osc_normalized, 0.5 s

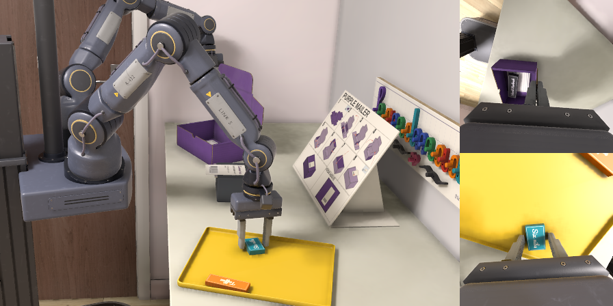R 368 -517 872, 0 0 -100, -99 12 0, 49. L 556 305 1038, 4 -26 -97, 98 20 -1, 2. Base. Camera -141 -1544 1518, 37 86 -35, 93 -38 4

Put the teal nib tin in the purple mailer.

[-0.002, 0.000, -0.033, 0.000, 0.000, 0.000, 0.16, 0.000, 0.000, 0.000, 0.000, 0.000, 0.000, 0.95, 0.000, 0.000, 0.000]
